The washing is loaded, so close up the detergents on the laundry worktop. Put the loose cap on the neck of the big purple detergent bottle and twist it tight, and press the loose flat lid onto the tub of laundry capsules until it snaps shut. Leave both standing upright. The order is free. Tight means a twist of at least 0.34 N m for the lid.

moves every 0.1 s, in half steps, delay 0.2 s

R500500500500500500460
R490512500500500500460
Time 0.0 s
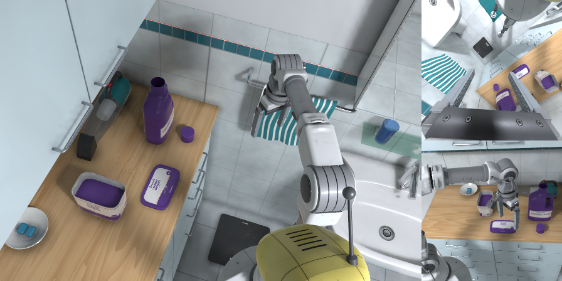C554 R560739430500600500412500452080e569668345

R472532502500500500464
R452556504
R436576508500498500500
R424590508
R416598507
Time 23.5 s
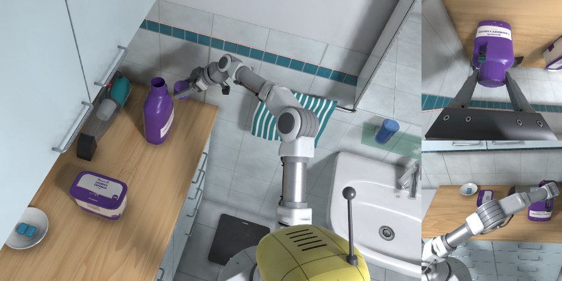C554 R489771499436574521469500405057e570708412

R418480523
R430504520
R450514516
R474520510
R490524504
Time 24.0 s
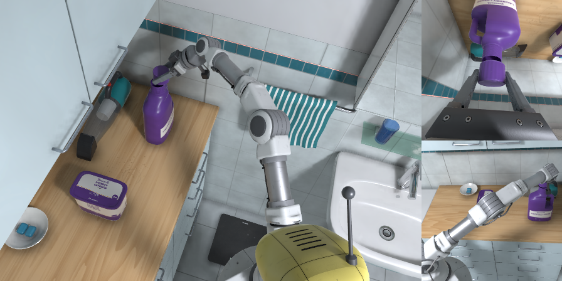C554 R473768504436574521469500405057e554717416

R500516500
R502506500
hold
R500500500
hold
R500502500
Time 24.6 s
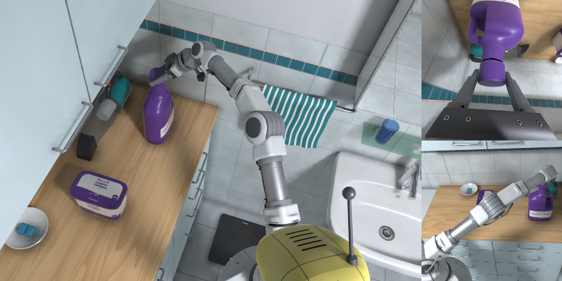C554 R472771505436574521469500405057e553718416

R500504502
R500506502
R500508500
R500510500
R500510500
R500512500
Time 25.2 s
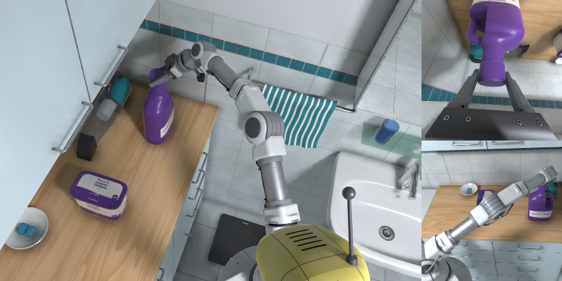C554 R472773505436574521469500405057e554719417

R500512500
R500512500
R500512500
R500512500
R500512500
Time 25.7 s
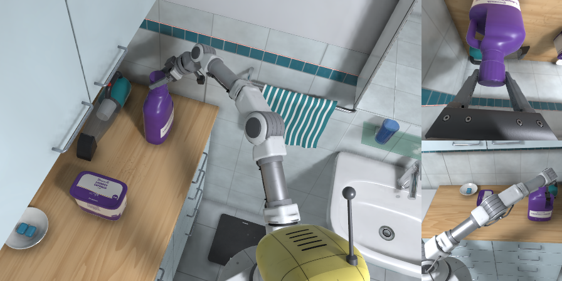C554 R472776505436574521469500405057e554720417

R500512500
R500512500
R500512500
R500512500
R500512500
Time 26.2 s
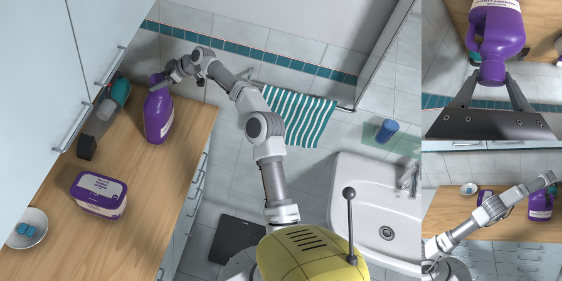C554 R472779505436574521469500405057e554721418

R502512500
R500512500
R500510500
hold
R500500500
